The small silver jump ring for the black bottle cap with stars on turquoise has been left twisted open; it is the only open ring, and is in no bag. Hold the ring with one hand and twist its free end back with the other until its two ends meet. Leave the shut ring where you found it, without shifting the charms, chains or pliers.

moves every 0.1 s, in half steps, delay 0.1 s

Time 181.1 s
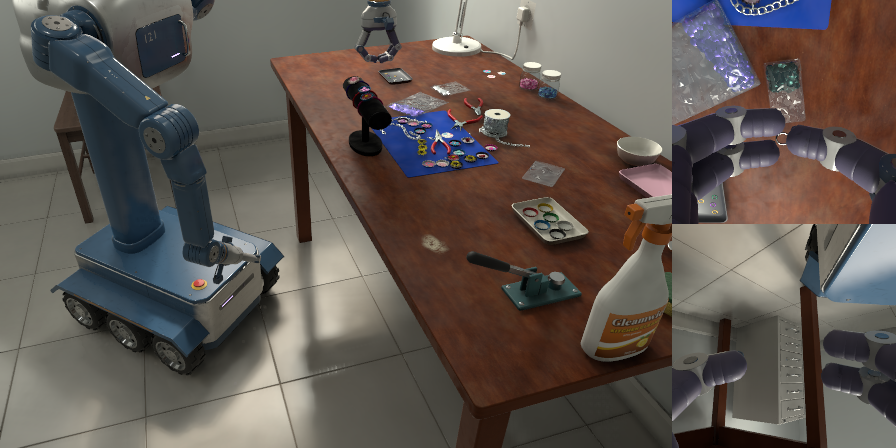C535 R431751567528564571406502535046t500468630i512531631m488531630e406633530 L529632620501600496404499472002t500510629i512492630m488490631e456543654

L559534446487464488500
L555538436484470485500
L556540427482474481500
L551538421483480477500
L545534415483484477500
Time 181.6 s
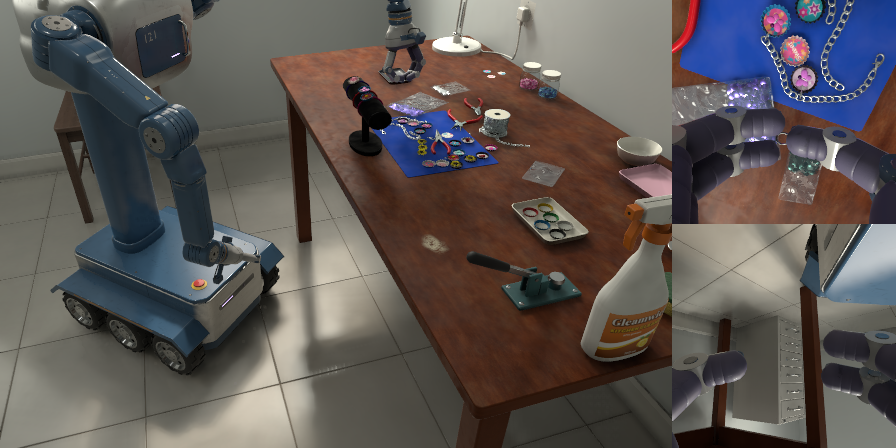C535 R431751567528564571406502535046t500468630i512531631m488531630e406633530 L546641605513598486417503445002t500510629i512492630m488490631e463557644

L538538413485490478500
L526548422487494482500
L513556444491498486500
L504554466
L498540488
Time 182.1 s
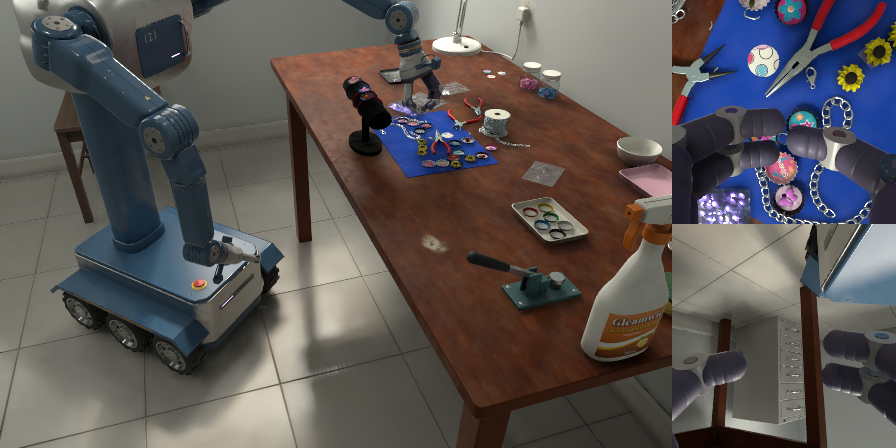C535 R431752567528564571406502535046t500468630i512531631m488531630e406633530 L557653584529593477423509437002t500510629i512492630m488490631e466572632

L491524499
L487510505
L481506507
hold
hold
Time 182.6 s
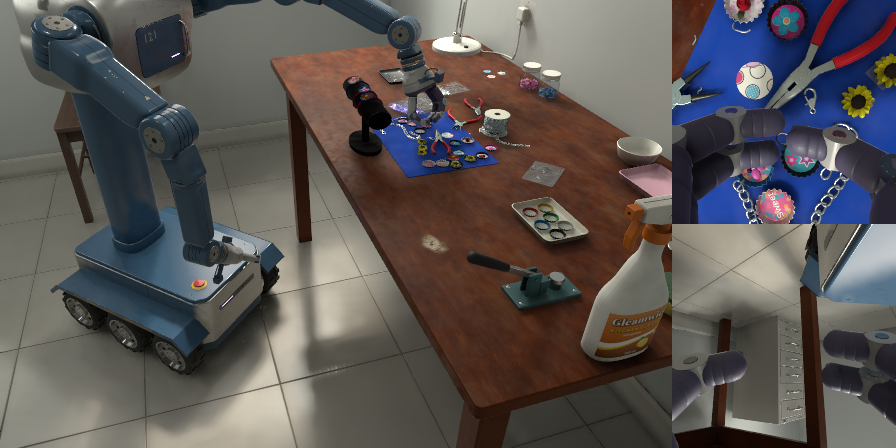C535 R431751567528564571406502535046t500468630i512531631m488531630e406633530 L559658581531592476423510437002t500510629i512492630m488490631e468580630

hold
hold
L477506513
hold
hold
hold
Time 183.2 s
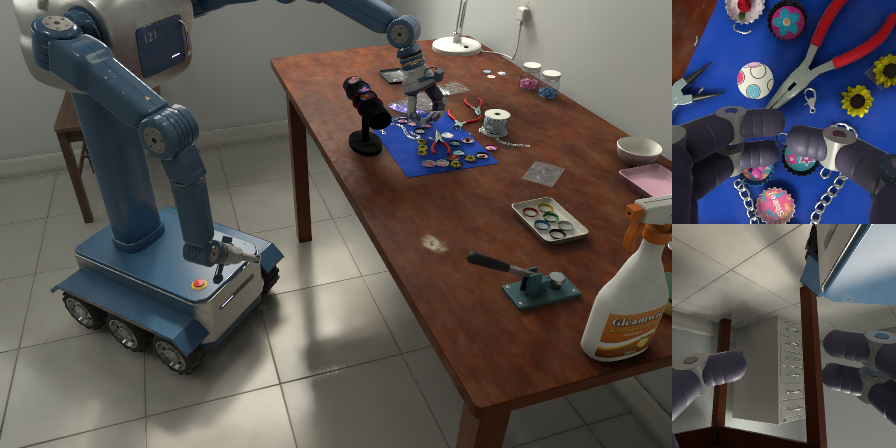C535 R431751567528564571406502535046t500468630i512531631m488531630e405633530 L559657581531592476423510437002t500510629i512492630m488490631e467578630

L480518510500500500500
L482524509499500496500
L482526509
L482520509
L482516509
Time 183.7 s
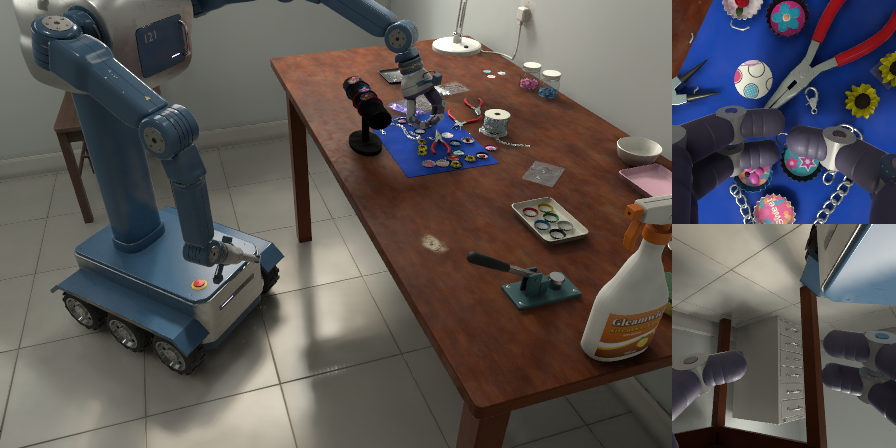C535 R431751567528564571406502535046t500468630i512531631m488531630e405633530 L559660581533591475423511437002t500510629i512492630m488490631e467578630

L479514508
hold
hold
L482506509
hold
